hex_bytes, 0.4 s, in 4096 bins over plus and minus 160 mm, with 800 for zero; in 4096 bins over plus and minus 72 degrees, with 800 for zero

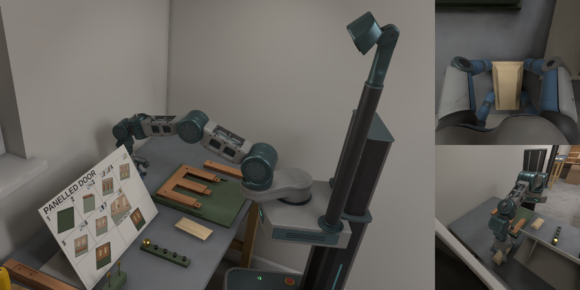R -280 1031 1353, 0 100 0, -92 0 -38, 85, tips 0 -52 157, 53 0 157, 0 52 157, -53 0 157. Base. Camera 1850, 5 51 86, 100 -10 0

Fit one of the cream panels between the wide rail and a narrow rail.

8566275AC7447708008FA800800800800800800800800800800800800800800800
